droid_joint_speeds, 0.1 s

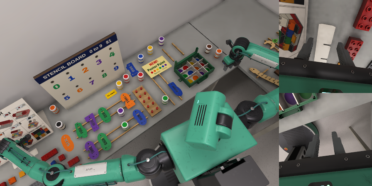R joints 86 91 -82 126 -88 93 -147, 398 -457 141, 0 0 -100, 2 -100 0, 30. L joints 84 75 -99 39 101 -79 -116, 468 871 37, 0 0 -100, -98 -20 0, 56. Torso joints 568. Base. Camera -31 278 1221, 43 -13 -89, -42 -91 -7

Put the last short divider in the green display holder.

[0.00, 0.01, 0.00, 0.01, 0.00, 0.00, 0.00, 0.73, -0.20, -0.05, 0.03, -0.07, 0.11, 0.13, -0.05, 0.49, 0.000, 0.000, 0.000, 0.00]
